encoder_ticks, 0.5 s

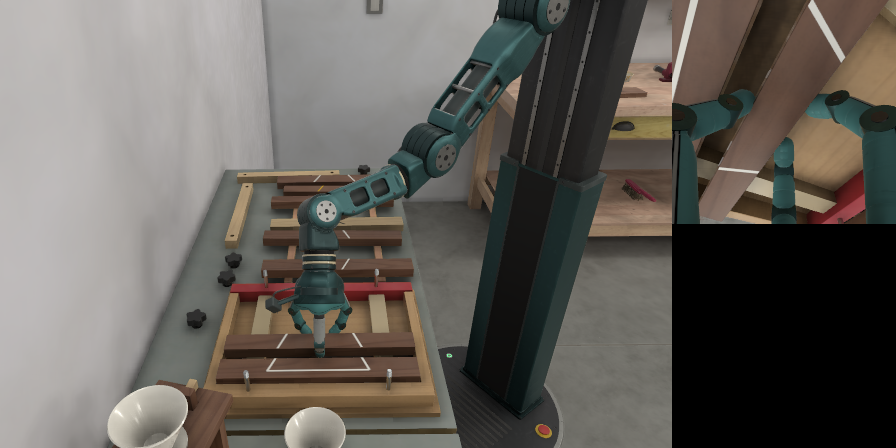R joints 3 38 46 35 -65 113, 614 29 55, -1 -3 -100, -58 -82 3, 44, tips 0 -35 152, 24 14 151, -24 14 151. Torso joints 811. Base. Camera 1008 629 739, -50 -69 -52, -81 59 -1
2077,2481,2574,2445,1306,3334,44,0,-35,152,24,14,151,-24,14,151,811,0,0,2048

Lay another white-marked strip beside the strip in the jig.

2077,2481,2573,2445,1307,3333,50,0,-38,153,27,15,152,-27,15,152,811,0,0,2048
